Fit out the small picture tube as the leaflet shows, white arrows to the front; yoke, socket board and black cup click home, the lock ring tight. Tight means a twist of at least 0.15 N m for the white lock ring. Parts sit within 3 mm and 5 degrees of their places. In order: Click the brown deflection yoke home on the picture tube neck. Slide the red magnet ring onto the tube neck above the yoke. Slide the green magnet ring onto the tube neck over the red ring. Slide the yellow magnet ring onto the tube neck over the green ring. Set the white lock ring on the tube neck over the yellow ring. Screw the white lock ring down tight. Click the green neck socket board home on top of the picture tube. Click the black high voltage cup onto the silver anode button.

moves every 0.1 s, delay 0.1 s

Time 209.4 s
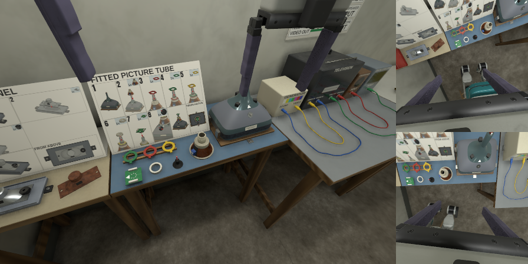C545 R547547330499600500599501515128e605492283 L457520289501600500599499515128e406474238 E491545

hold
R500498500 L500498500
R500492500e500492500 L500492500e500492500
R500484500e500483500 L500484500e500483500
R500478500e500479500 L500478500e500479500
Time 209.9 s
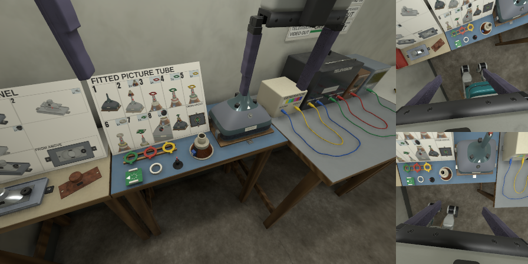C545 R547547330499600500599501515128e605493283 L457519289501600500599499515128e406475237 E491545

R500474500e499478500 L500474500e502479500
R500476500e499479500 L500477500e501480500
R500481500e500480500 L500481500e500480500
R500481500e500480500 L500480500e500480500
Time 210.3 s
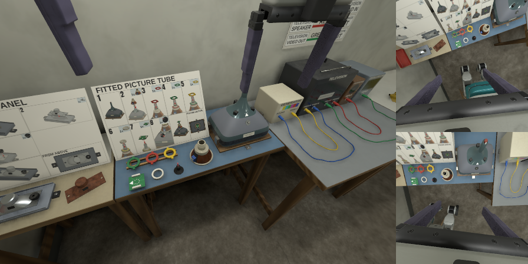C545 R547545330499600500599501515128e604493283 L457518289500600500599500515128e407474238 E491545

R500480500e500480500 L500480500e500480500
R500480500e500480500 L500481500e500480500
R500483500e501481500 L500482500e499481500
R500488500e502483501 L500487500e498482500
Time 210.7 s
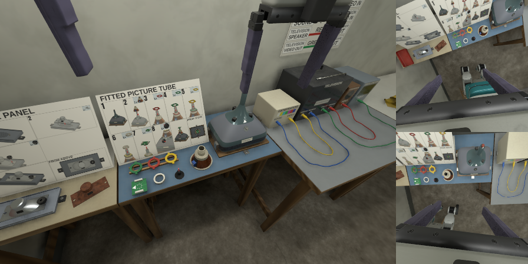C545 R547545330499600500599501515128e604493283 L457518289500600500599500515128e407474238 E491545

R500495500
hold
hold
hold
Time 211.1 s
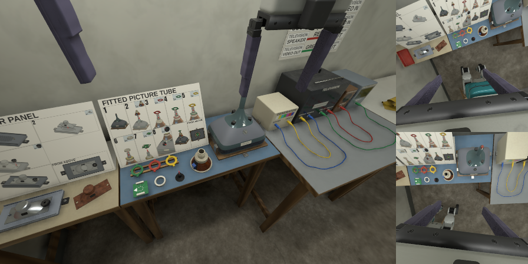C545 R547547330499600500599501515128e605492283 L457520289501600500599499515128e406474237 E491545

hold
L500499500 B500500501
B500500507
B500500519
R499499500 B500500532
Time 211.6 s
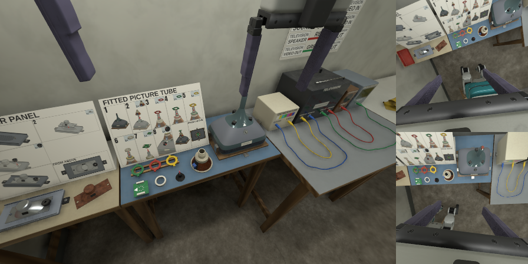C545 R547547330499600500599501515128e605492283 L457520289500600500599500515128e406474238 E491545

B500500544
R498500500 L499500499 B500500555
L499500499 B500500563
B500500568
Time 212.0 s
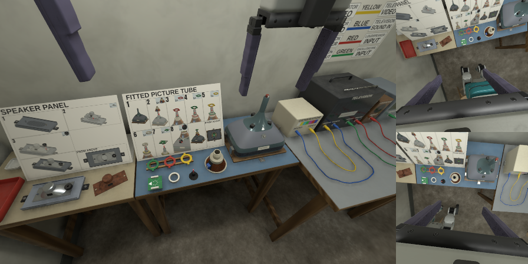C545 R547547330499600500599501515128e602492286 L457520289500600500599500515128e405474235 E491545

B500500572
B500500573
B500500571
B500500566
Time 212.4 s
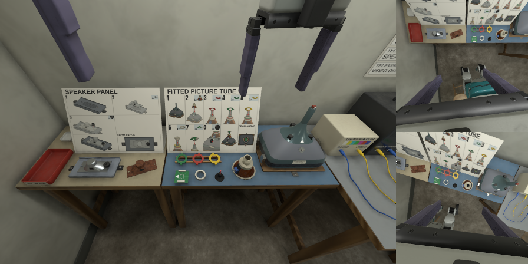C545 R547547330500600499599501515128e604492283 L457520289501600500599499515128e406474237 E491545

B500500559
B500500550
B500500540
B500500528
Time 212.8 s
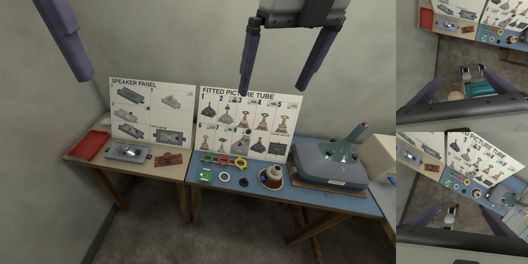C545 R547547330500600499599500515128e604492283 L457520289501600500599499515128e406474237 E491545

R501500500 B500500515
R502500500 L501500501 B504500500
B517500484
B533499469
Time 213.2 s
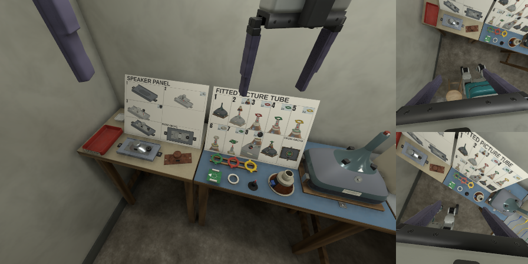C545 R547547330500600500599500515128e605492285 L457519289501600501599499515128e406474241 E491545

R501502504 L501501505 B544498460
R501502503 B545498459
L501500500 B538499465
B524500478
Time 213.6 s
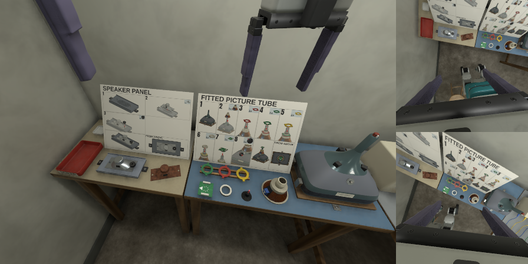C545 R547547330499600499599501515128e606492283 L457520289500600500599500515128e406473240 E491545

hold
R499498498
hold
hold
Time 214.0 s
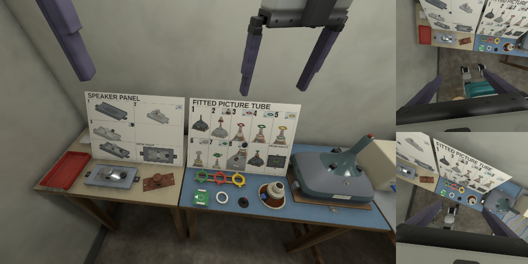C545 R547547330499600500599501515128e605492283 L457520289500600500599500515128e406474238 E491545

hold
hold
hold
L500500499
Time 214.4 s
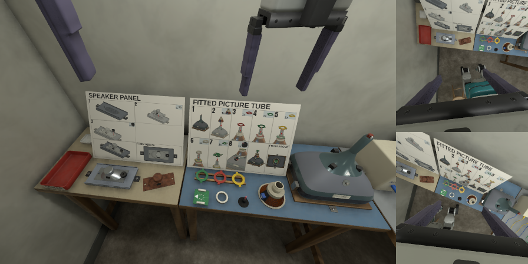C545 R547547330499600500599501515128e605492283 L457520289500600500599500515128e406474238 E491545

hold
hold
E494500
E473501
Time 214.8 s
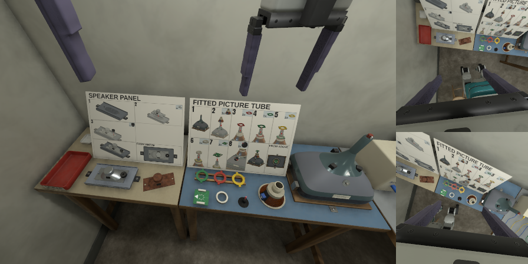C545 R547547330499600500599501515128e605492283 L457520289500600500599499515128e406474237 E491545

E443503
E417504
E409504
E424503
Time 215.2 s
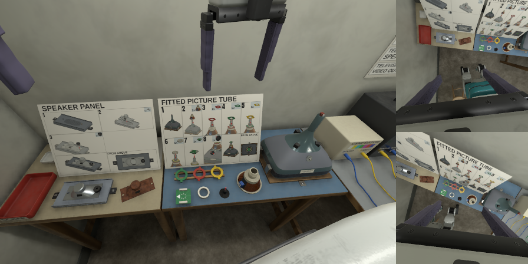C546 R515547338500600500590501544128e583492311 L441519272500600500590499544128e408473207 E474546

E453502
hold
hold
hold
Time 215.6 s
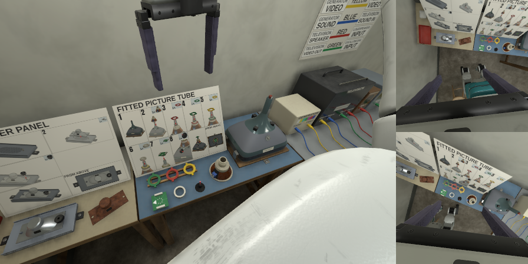C546 R497546338500600499581501558128e569492322 L435519261500600500581499558128e413473192 E464546

hold
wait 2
R504506500500505500460 L490500496e491507498
R507513500501511500460 L478500492e483514495
R509518500501515500460 L469501489
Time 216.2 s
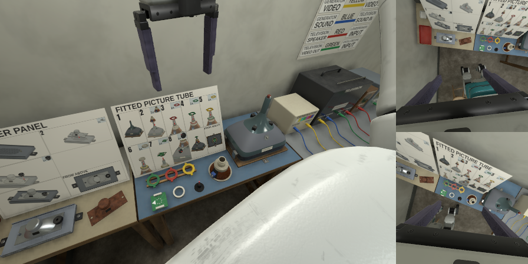C546 R497548338500600499583501556128e570492323 L433519260500600500581500558128e411474192 E464546

R511520500500518500500 L465500487
R512521500499518500460 L468500488
R512521500500518500460 L474500490
R512521500500518500460 L481500493
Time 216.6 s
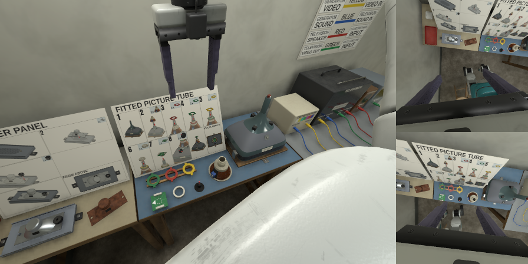C546 R502556338500600500595500532088e575495323 L419519255501600501581499558128e404481187 E464546

R511521500500518500462e511504499 L489500496
R511521500500518500500 L495500499
R512520500500518500500e512511502
R512521500500518500500e513516504
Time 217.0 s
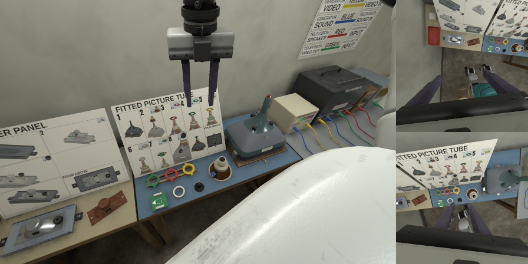C546 R508567338500600500600500501047e582499324 L413519253501600500581499558128e402483185 E464546

R511521500500517500500e511514503 L501500500
R511521500500517500500e511513502
R512521500500518500500e512517503
R512521500500518500500e512517502
